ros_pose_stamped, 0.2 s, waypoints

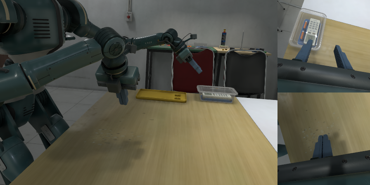R 457 -120 892, -1 53 -85, 100 3 0, 0. L 618 435 911, 69 14 -71, 19 -98 -1, 56. Base. Camera 727 -807 1123, -30 92 -27, 95 32 4
right_pose: {position: {x: 0.4570, y: -0.1200, z: 0.8922}, orientation: {x: -0.668, y: -0.691, z: -0.193, w: 0.197}}
right_gripper: {position: 0.0001}
left_pose: {position: {x: 0.6181, y: 0.4353, z: 0.9111}, orientation: {x: -0.920, y: -0.084, z: -0.381, w: 0.041}}
left_gripper: {position: 0.0555}
base: {forward: 0.0000, left: 0.0000, turn_left: 0.000}

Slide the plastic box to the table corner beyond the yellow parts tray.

right_pose: {position: {x: 0.4572, y: -0.1200, z: 0.8921}, orientation: {x: -0.668, y: -0.691, z: -0.193, w: 0.197}}
right_gripper: {position: 0.0050}
left_pose: {position: {x: 0.6145, y: 0.4345, z: 0.9125}, orientation: {x: -0.921, y: -0.084, z: -0.379, w: 0.038}}
left_gripper: {position: 0.0695}
base: {forward: 0.0000, left: -0.0001, turn_left: 0.000}
